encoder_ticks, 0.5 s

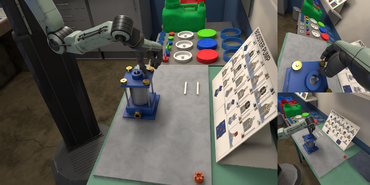R joints -32 11 100 35 -97 -64, 415 349 1005, 0 0 -100, -24 97 0, 34, tips 19 29 149, 31 82 150, 8 83 149, -13 49 80. Torso joints 825. Base. Camera 1186 -53 1548, -73 31 -61, 48 87 -13
1689,2178,3181,2448,946,1323,34,19,29,149,31,82,150,8,83,149,-13,49,80,825,0,0,2048

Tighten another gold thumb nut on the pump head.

1688,2165,3198,2437,964,1356,16,20,38,149,31,72,150,8,73,150,-13,48,79,825,0,0,2048
